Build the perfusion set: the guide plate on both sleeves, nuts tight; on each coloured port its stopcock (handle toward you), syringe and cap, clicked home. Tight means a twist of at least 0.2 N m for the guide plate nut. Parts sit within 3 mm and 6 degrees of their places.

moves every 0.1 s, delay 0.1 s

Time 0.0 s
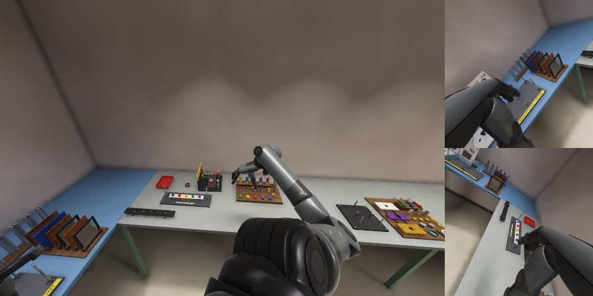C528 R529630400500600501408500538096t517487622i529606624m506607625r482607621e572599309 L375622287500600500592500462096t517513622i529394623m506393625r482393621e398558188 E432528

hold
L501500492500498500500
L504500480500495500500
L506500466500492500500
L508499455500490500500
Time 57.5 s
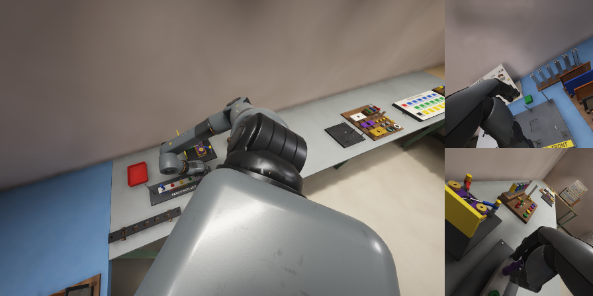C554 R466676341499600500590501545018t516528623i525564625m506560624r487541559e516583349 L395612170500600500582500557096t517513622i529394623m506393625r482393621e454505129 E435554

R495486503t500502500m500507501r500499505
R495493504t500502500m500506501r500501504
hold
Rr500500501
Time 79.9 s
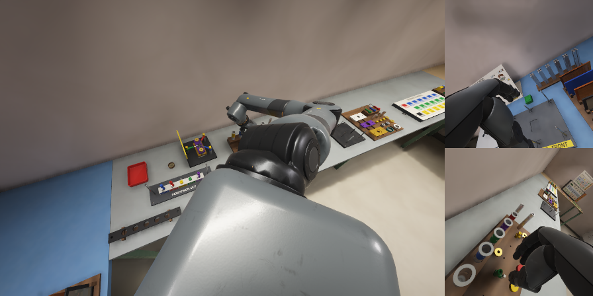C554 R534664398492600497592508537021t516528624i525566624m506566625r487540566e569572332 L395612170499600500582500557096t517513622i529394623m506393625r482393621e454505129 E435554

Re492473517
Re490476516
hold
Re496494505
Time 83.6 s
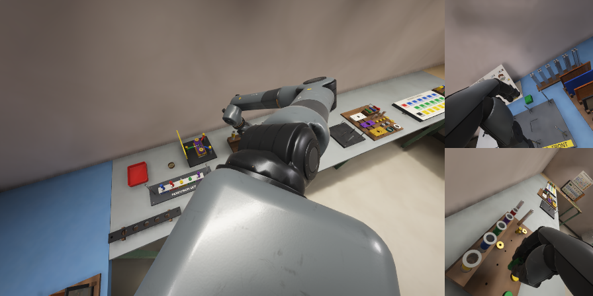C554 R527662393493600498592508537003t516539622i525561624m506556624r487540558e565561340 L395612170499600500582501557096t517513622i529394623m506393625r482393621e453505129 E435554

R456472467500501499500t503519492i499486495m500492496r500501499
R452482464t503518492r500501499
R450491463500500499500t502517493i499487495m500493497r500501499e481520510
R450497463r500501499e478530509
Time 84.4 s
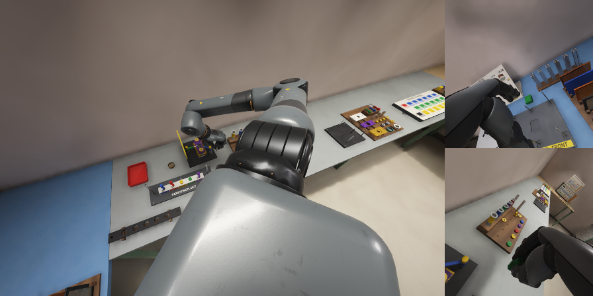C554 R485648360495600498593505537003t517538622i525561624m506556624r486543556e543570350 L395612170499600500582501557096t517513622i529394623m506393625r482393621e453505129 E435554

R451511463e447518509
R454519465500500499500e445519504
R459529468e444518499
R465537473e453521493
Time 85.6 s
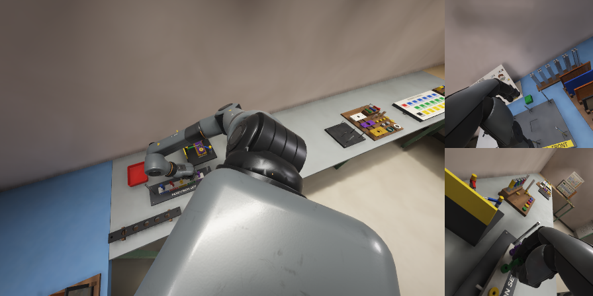C554 R454676336496600499593504538003t516538623i525561625m506556624r486543556e507589345 L395612170499600500582500557096t517513622i529394623m506393625r482393621e454505129 E435554

hold
R500502500501497496500
R499505501502495492500
R499507500502495493500
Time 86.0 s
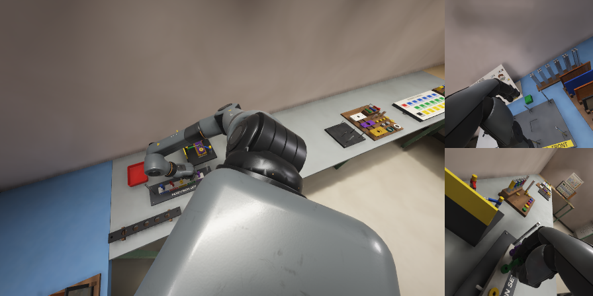C554 R454676336499600499592502539003t516538623i525561625m506556624r486543556e506589345 L395612170499600500582500557096t517513622i529394623m506393625r482393621e454505129 E435554

R499508500502497496500t503519493m500493497
R500508500
R500508500
R499510500
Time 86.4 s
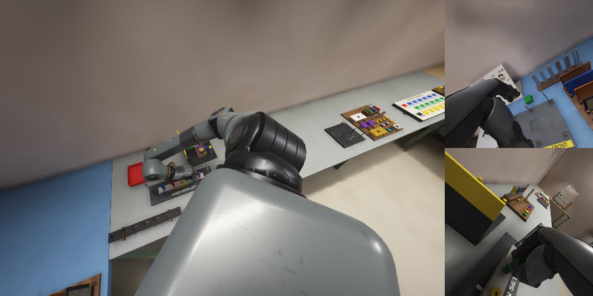C554 R454679336506600502590494543003t516538623i525561624m506556624r486543556e502591343 L395612170500600500582500557096t517513622i529394623m506393625r482393621e454505129 E435554

R499512501t503518493
hold
Rt503519492i499490496m500492496
hold
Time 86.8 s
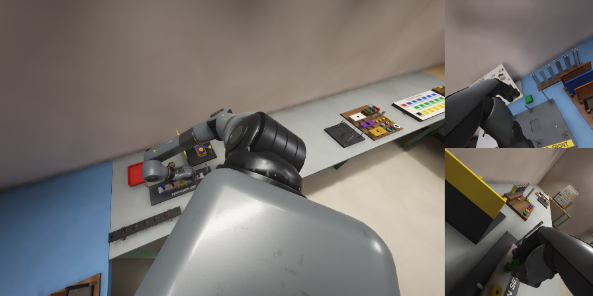C553 R454680337506600502590494543004t516538623i525560624m506556624r486543556e500592343 L395612170499600500582500557096t517513622i529394623m506393625r482393621e453505130 E435554

Rt503521491i499488496m500491496
R500507501t504526488i499485495m500488494
R500509502498499501500t505529486i499483494m500487493
R500511502497499501500
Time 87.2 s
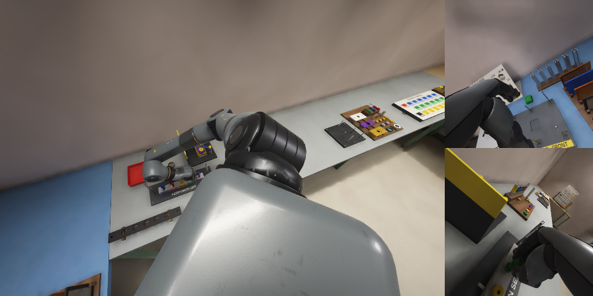C554 R454681337506600502590494543003t516539622i525561624m506557623r486543556e501592343 L395612170499600500582500557096t517513622i529394623m506393625r482393621e453505129 E435554

R500514502497500502500
R500516502497500502500t505527487m500487494
R500516502497500502500
Rt505529486m500486494
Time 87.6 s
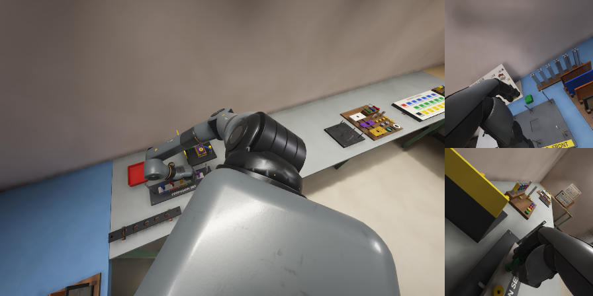C553 R453681338504600499590497544003t516540622i525561624m506557623r486543556e501591344 L395612170499600500582500557096t517513622i529394623m506393625r482393621e453505130 E435554

hold
hold
R501511501
R501506501
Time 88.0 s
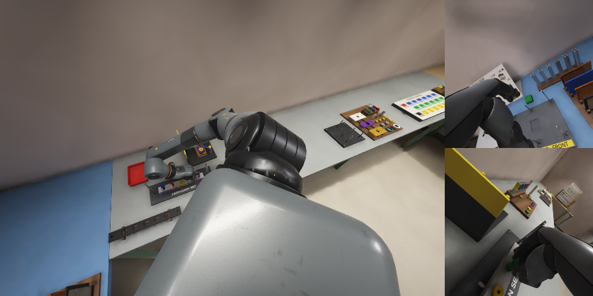C553 R453681338504600498590498544003t516540622i525561624m506557623r486543556e501591344 L395612170499600500582500557096t517513622i529394623m506393625r482393621e453505130 E435554

R501502501499500500500
R502498501t505527487m500487494
R502498501t504526488i499485495m500488494
R501498500t504524489i499486495m500489495
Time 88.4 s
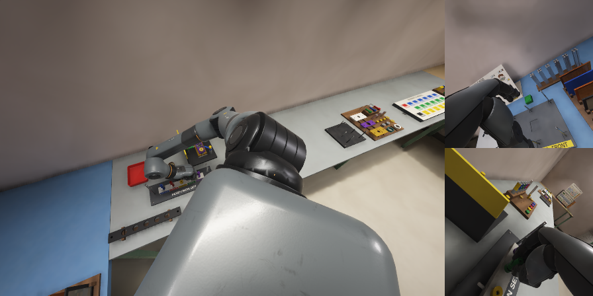C554 R455680336504600497590498544003t516539622i525561625m506556624r486543556e504590343 L395612169500600500582500557096t517513622i529394623m506393625r482393621e454505128 E435554

Rt504522491i499488496m500491496
Rt504519492i499489496m500492496
Rt502514495i499492497m500494497
Rt501505498i500497499m500498499
Rt500500499i500501500m500501500
Rt500499500i500501500m500501500
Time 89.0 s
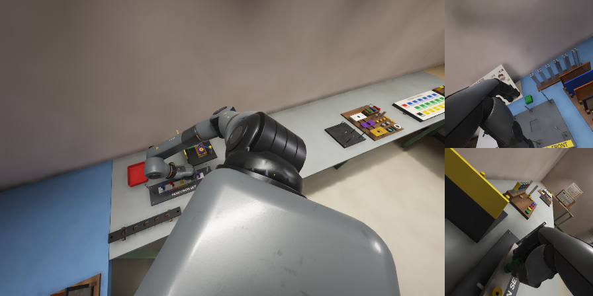C554 R455680337504600497590498544006t516537623i525562625m506557624r486543556e504590343 L395612170499600500582500557096t517513622i529394623m506393625r482393621e454505129 E435554

Rt500499500i500502500m500502500
Rt500499500i500502500m500503500
R500498500t500494500i500505500m500506500r500499502
R500488500t501493500m500506500r500499505
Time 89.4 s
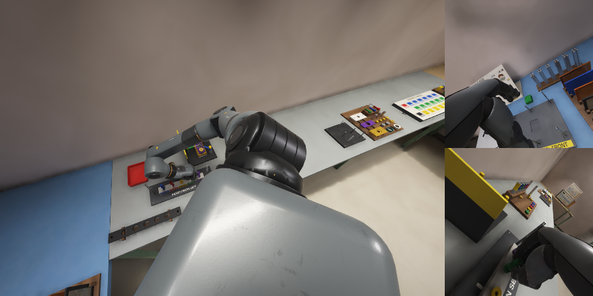C554 R454680337504600497590498544010t516535623i525564625m506560624r486543556e504590344 L395612170499600500582500557096t517513622i529394623m506393625r482393621e454505129 E435554

R501476501t501494501i500501500r500498507
R504463504500502500500m500503501r500498506
R510453508500505500500r500499505e510466520
R521452515500509500500t500499500e518457522
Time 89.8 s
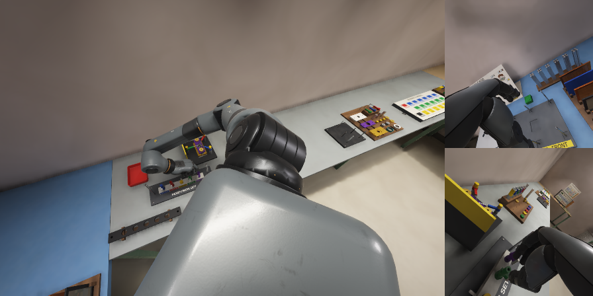C554 R457664338503600497591498541021t517528624i525566625m506566625r487540564e507581350 L395612170500600500582500557096t517513622i529394623m506393625r482393621e454505129 E435554

R531454522500514499500r500500502
R534453523500515499500
R532451522499514499500
R526452519499512499500
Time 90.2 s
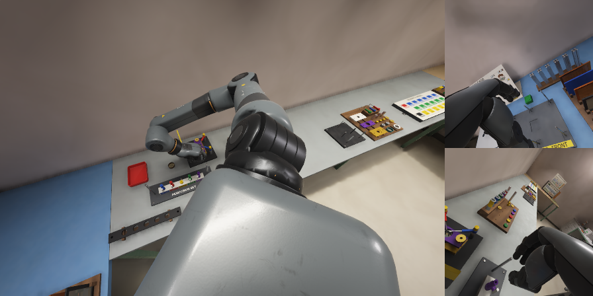C554 R468647346502600497597498525021t517528624i525566625m506566625r487540566e518568355 L395612170500600500582500557096t517513622i529394623m506393625r482393621e453505128 E435554

R521456515500509499500
R516466511500507499500
R511477508500505500500
R506488505500503500500
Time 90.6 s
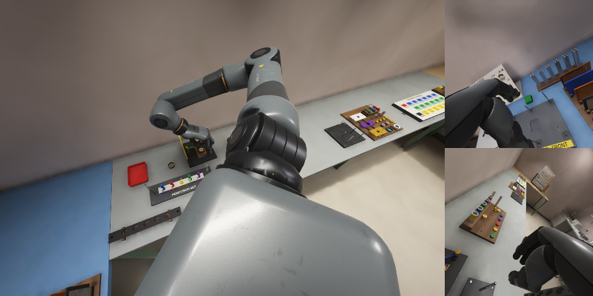C554 R477629353502600497599498511021t517528624i525566625m506566625r487540566e530550356 L395612170500600500582500557096t517513622i529394623m506393625r482393621e453505129 E435554

hold
hold
hold
hold
